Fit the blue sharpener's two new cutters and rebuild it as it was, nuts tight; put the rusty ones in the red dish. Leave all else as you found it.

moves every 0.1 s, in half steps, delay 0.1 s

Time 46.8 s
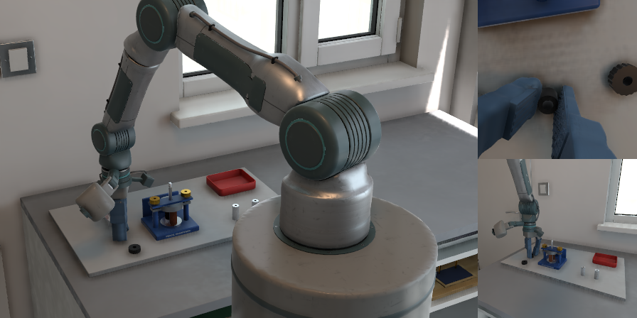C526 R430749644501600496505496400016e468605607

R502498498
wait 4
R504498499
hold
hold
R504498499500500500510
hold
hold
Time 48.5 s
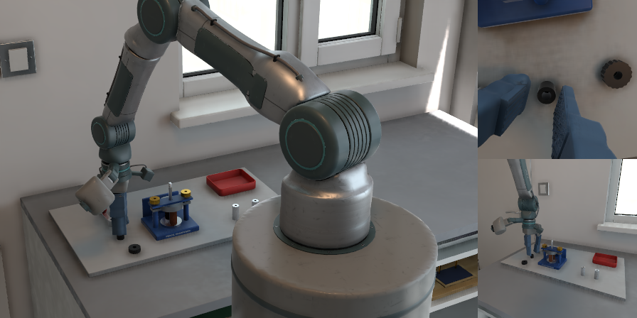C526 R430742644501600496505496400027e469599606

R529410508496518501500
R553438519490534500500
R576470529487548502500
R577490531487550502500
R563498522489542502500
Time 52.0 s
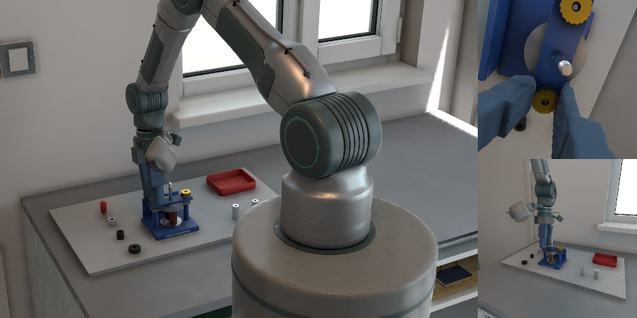C526 R452729652508599489557486419022e482589611

R508498510500382500500
R506498511500382498500
R504498511502382498500
R500498510502382500500
R498498510500390500510
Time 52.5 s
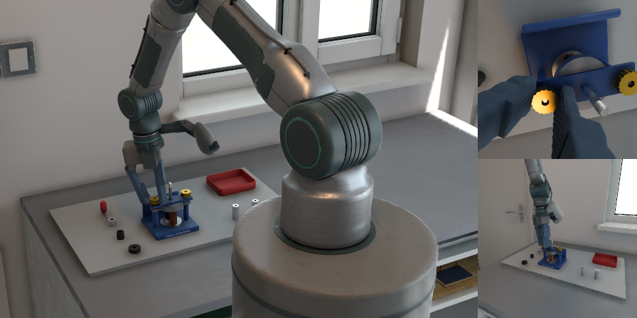C526 R453729655514599502598486514022e480588609

R501498506500430500500
R504498501500480500500
R507496495502540500500
R510496492502586500500
R507498487500606500500
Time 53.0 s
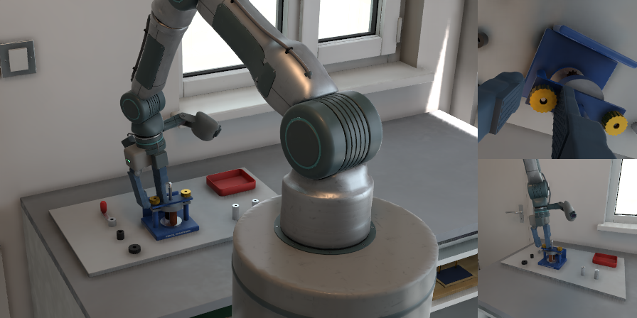C526 R453729656512599508584486552032e480586608

R500498488498600500481
R500498490498564500500
R501498496500516500500
R500498502500460500500
R501496506500416500500
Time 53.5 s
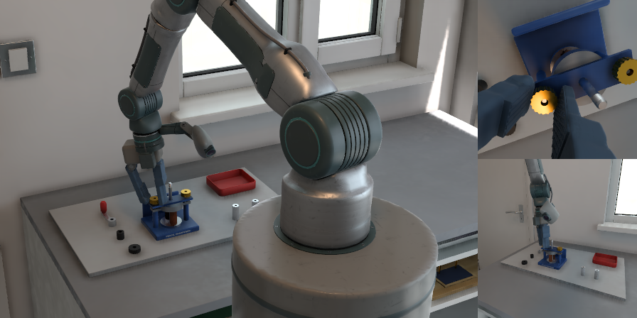C526 R453729654514599499598486490023e480588609

R500496508500394500500
R498496508500398500509
R499496504500434500500
R504496501500482500500
R509496496500542500500
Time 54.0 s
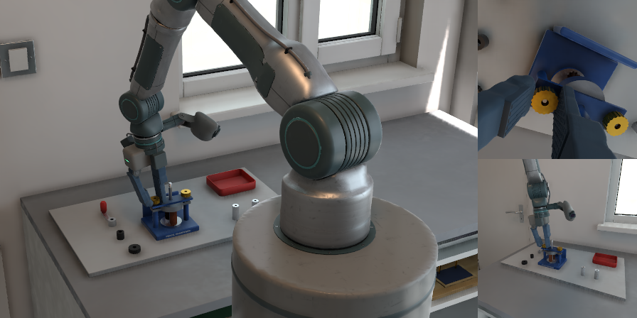C526 R452729657511599509579486560024e480586608

R510498492500592500500
R507498485500616500500
R503498482500618502500
R501498484500618502500
R499498485500618500500
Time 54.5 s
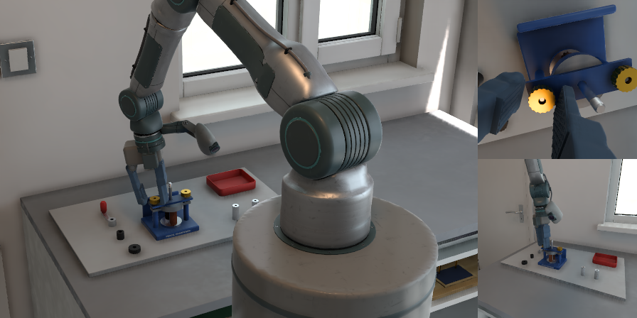C526 R454729654514599499598486490031e480588609

R493498484498618500500
R488498488500618502500
R488496489500618502500
R489496494500618502500
R488496498500618502500
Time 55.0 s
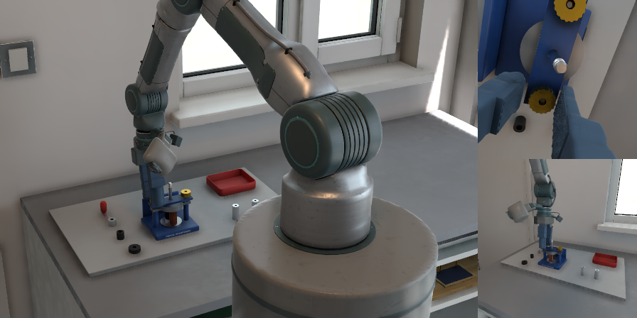C526 R451729651506599487536486408031e483589611

R489498502500610502481
R493498503500570502500
R500498502500518502500
R506498499500454502500
R512498500500406500500
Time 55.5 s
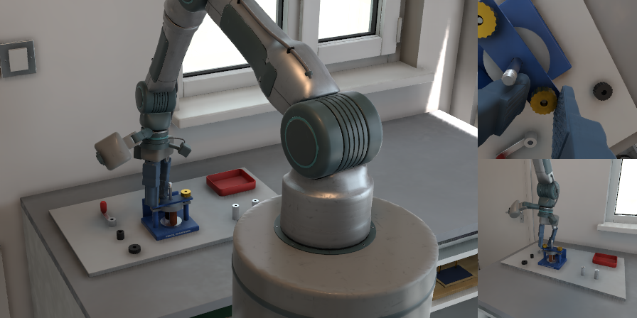C526 R449729651495599486465486407023e485588612

R514498501500384500500
R514498503502380500500
R513498505502380500500
R511498506502382498500
R511496508500382498500
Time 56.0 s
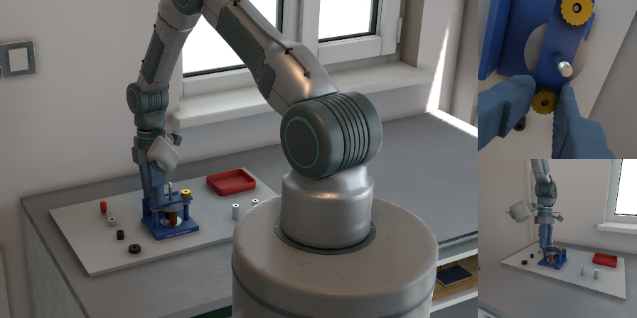C526 R452729652508599488558486420022e482589611

R508496510500382498500
R504496509500382498500
R502498511500382500500
R500498510500382500500
R498498508502390500510
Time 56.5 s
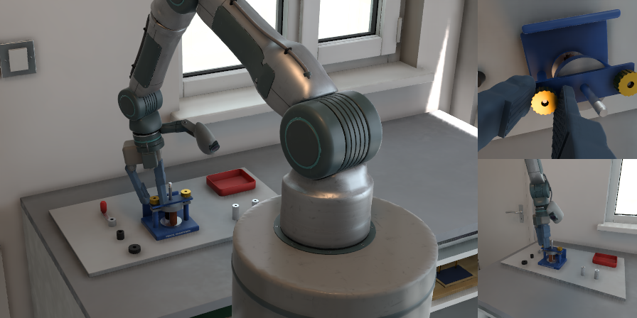C526 R453729655514599502598486514022e480588609

R501498504502430500500
R504498501500482500500
R507496495500546500500
R510496490500594500500
R509498485500614500500
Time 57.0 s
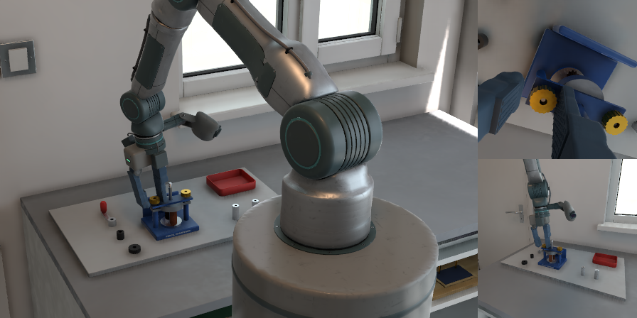C526 R453729656512599507585486551032e480586608

R505498485500618500500
R501498484500620500500
R497498483500620500500
R493498484498618502500
R490496488500618502500
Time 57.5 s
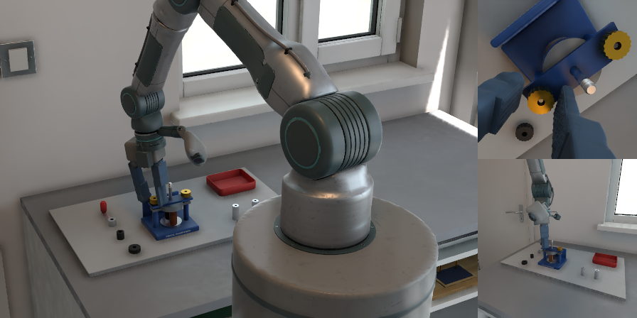C526 R453729653513599494585486449032e481589610

R488496489500618502500
R487498491500618502500
R488498498500618502500
R489498504500610502500
R493496503500568502500
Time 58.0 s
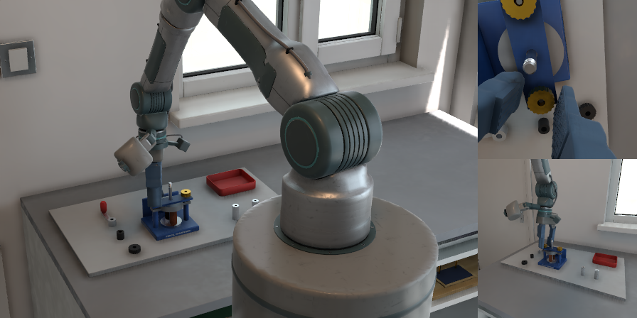C526 R450729651500599486493486401032e484588612

R498498500500524502500
hold
R502498498
R502496498500500500481
R502496498500500500500
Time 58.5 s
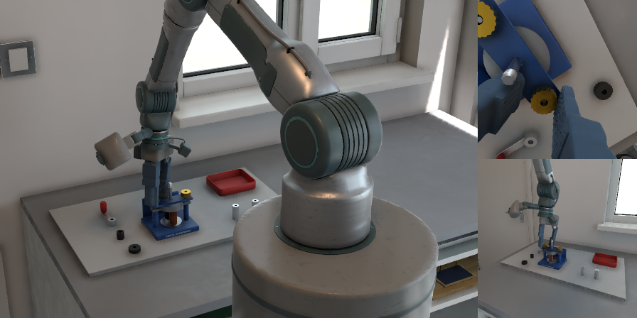C526 R449729651495599487464486408032e485588612

R504498501500492500500
R508498500500450500500
R513498498500406500500
R514498501500384500500
R514498503500382500500
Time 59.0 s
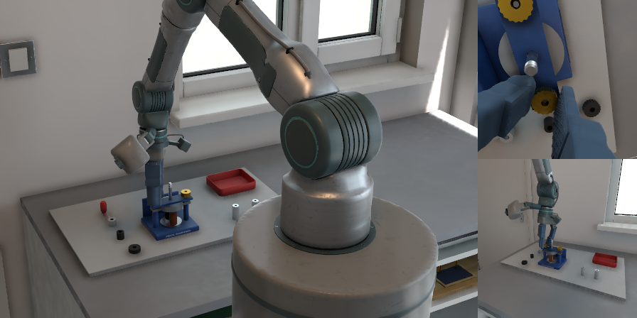C526 R450729651501599486508486401022e484589612

R513498505500382500500
R511498506500382500500
R511498508502382498500
R508498510502382498500
R504498509500382500500
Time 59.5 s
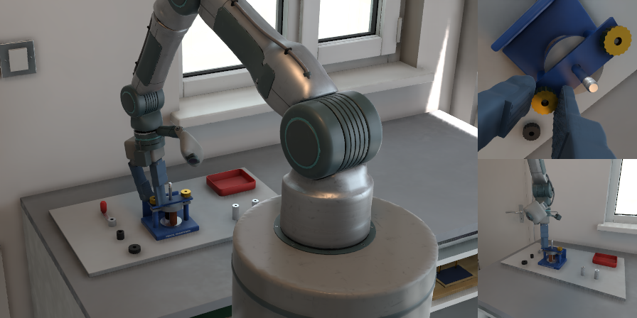C526 R453729653513599495591486462022e481589610

R502498511500382500500
R500498510500382500500
R498498508500390498510
R501498504502430498500
R504498501502482500500
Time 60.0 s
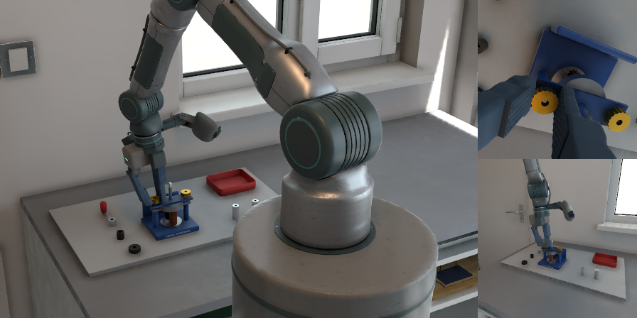C526 R452729657512599508580486559022e480587608

R509498494500546500500
R510496490500594500500
R509496485500616500500
R505498485500620500500
R501498484500620502500
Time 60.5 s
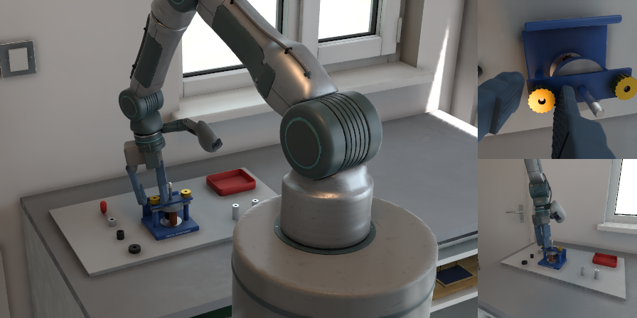C526 R454729655514599501599486501032e480587608

R497498483500618502500
R493498484498618502500
R490498488498618502500
R488496489500618502500
R487496493500618500500
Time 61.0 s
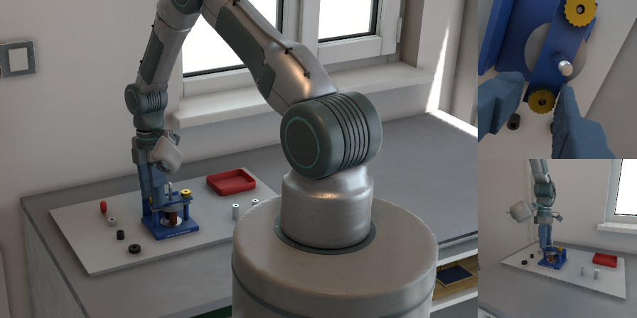C526 R452729651507599488546486412032e482589611

R488496498500618502500
R489498504500610502481
R493498503500568502500
R500498502500516502500
R506498499500454502500
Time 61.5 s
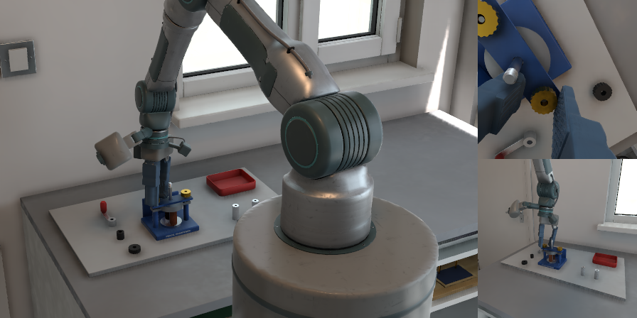C526 R449729651496599486465486408025e485588612

R513498498500408500500
R515498499500384500500
R516498501500380500500
R513498505502382498500
R513498507502382498500
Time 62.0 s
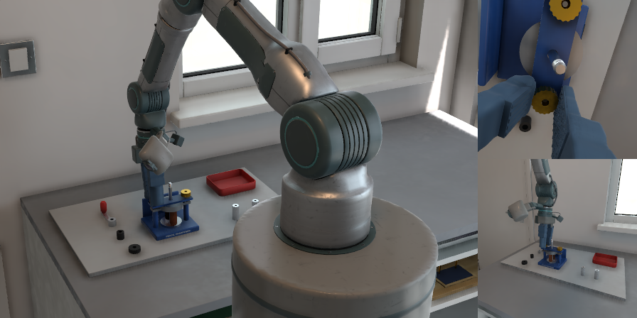C526 R451729652507599487549486414022e483589612

R511498508500382500500
R508498510500382500500
R506498511500382498500
R504498511500382498500
R500498510500382500500
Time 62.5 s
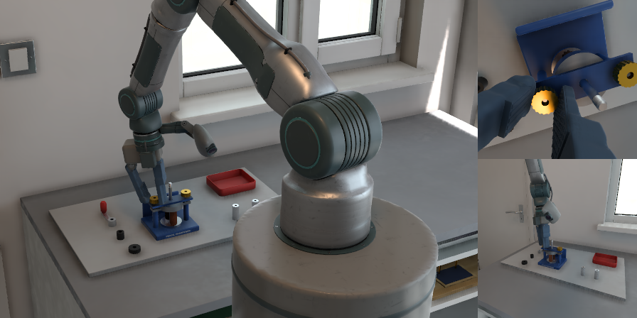C526 R453729655514599500599486504022e480588609

R498498510502390500510
R501498506502430500500
R504498501500482500500
R509498496500546500500
R510496490500594500500
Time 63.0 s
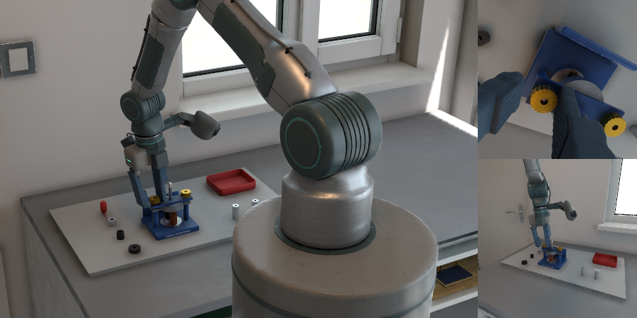C526 R453729657511599508580486558032e480586608

R509496485500616500500
R505496485500620500500
R499498484500620500500
R495498483498618500500
R493498482498618500500
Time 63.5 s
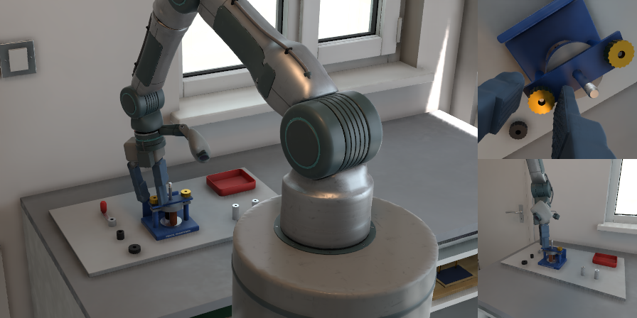C526 R453729653513599495590486458032e481588609

R492498488500618502500
R490498490500618502500
R487496493500618502500
R486496499500618502500
R489498504500610502481
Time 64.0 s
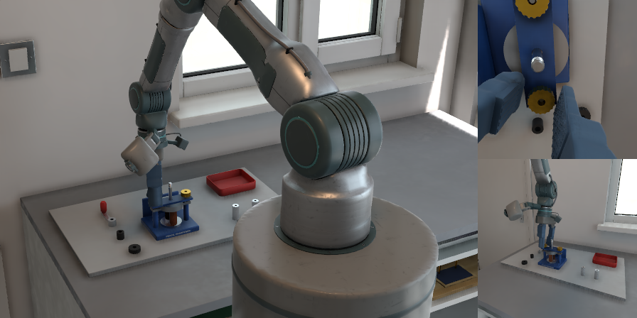C526 R450729651502599486504486401032e483589612

R493498503500568502500
R500498500500516502500
R506496499500454500500
R513498498500408500500
R515498499500384500500
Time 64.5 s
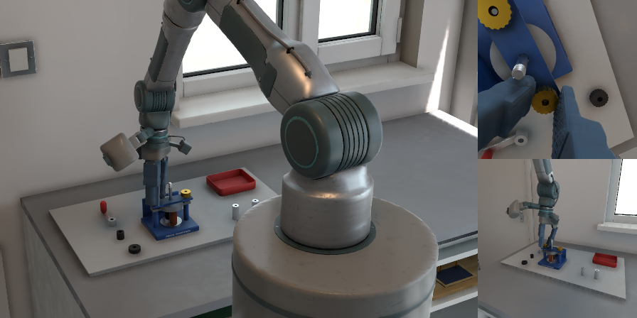C526 R449729651499599486486485402022e485588612

R516498501502380500500
R513498505500382500500
R513498507500382498500
R511498508500382498500
R508498510500382498500
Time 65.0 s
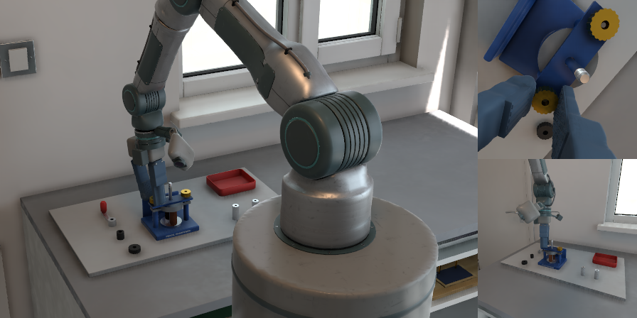C526 R452729653511599492581486443022e482589611

R506498511500382500500
R504498511500382500500
R500498510502382500500
R498498510502390500500
R499498504500430498500
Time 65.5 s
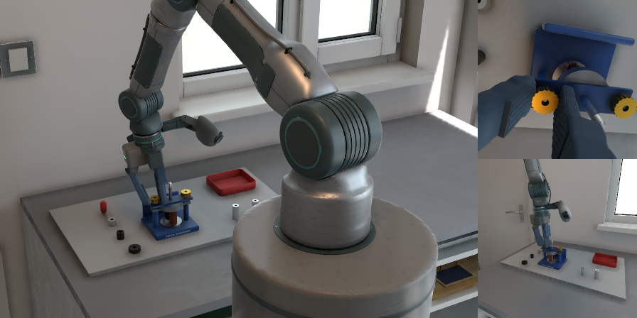C526 R453729656512599507588486545022e480587608

R502498500
hold
hold
R504498499502500500510
R506498499502508500500
R509498496500548500500
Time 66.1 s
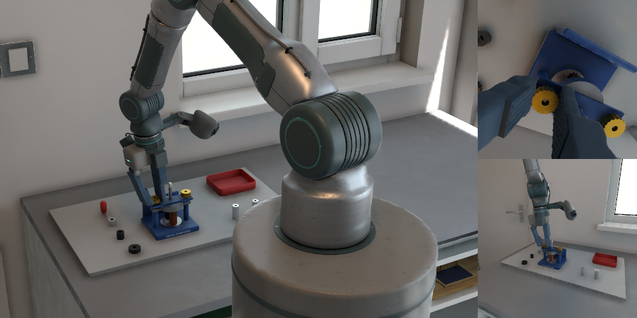C526 R452729657511599509577486562022e480586608

R514498491500594500500
R513498486500616500500
R509498483500620500500
R503496484500622500500
R497496485498620500500
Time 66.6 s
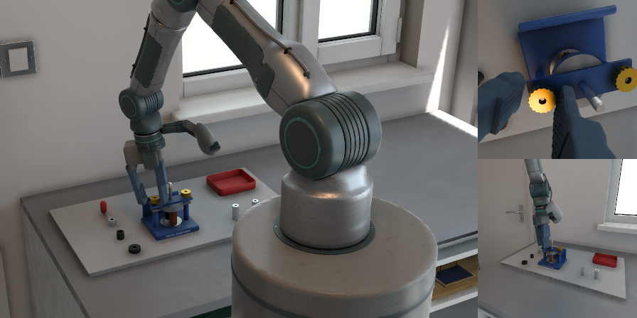C526 R454729654514599500599486490032e481588609

R493498484498618502500
R490498488500618502500
R488498489500618502500
R487498493500618502500
R488498498500618502500
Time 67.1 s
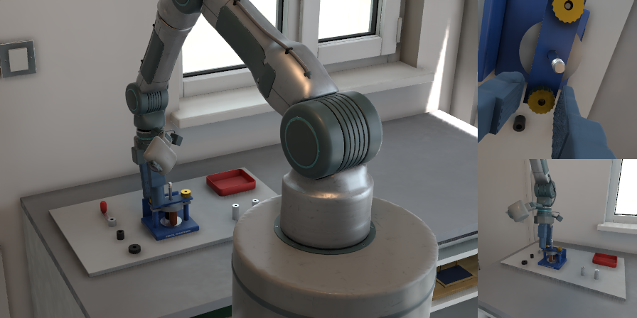C526 R451729651506599487536486408032e483589611

R489496504500610502481
R493496505500570502500
R500498502500518502500
R506498499500454500500
R513498498500406500500
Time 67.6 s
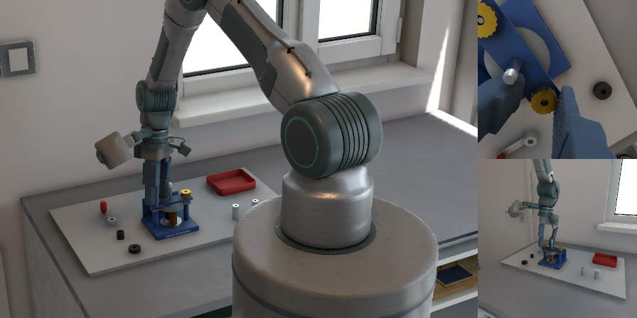C526 R449729651495599486465486407032e485588612

R516498501500384500500
R516498503500380498500
R515496507502380498500
R513496507502382498500
R511496508500382500500
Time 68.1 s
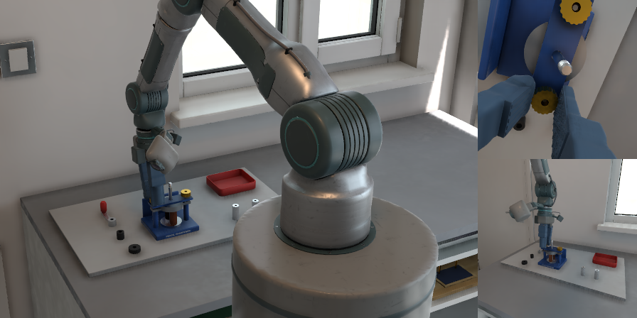C526 R452729652508599488558486420022e482589611

R508496510500382498500
R506496511500382498500
R502496511500382500500
R500496510500382500500
R498496510502390500510
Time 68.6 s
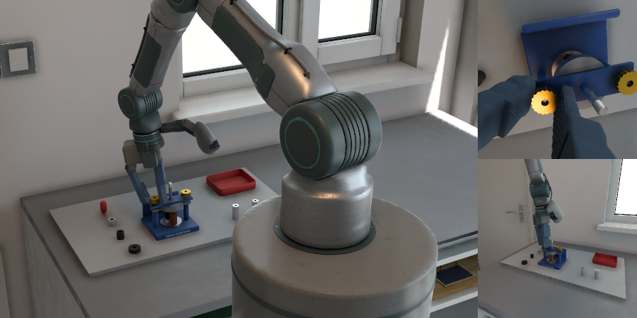C526 R453729655514599502598486514022e480588609

R501496506502430500500
R504496501502482500500
R507498495500546500500
R510498490500594500500
R509498485500616500500
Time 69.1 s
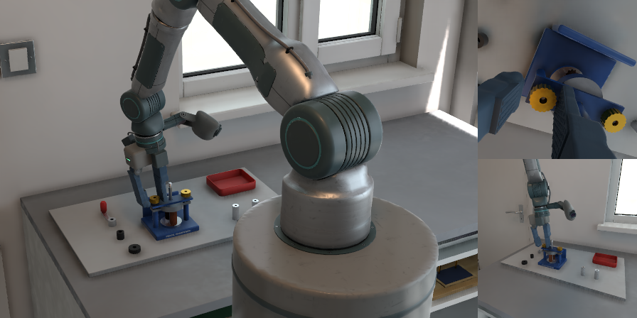C526 R453729656512599508585486551032e480586608

R503498484500618500500
R499498484500618500500
R497498483498618502500
R495498485498618502500
R490496488500618502500
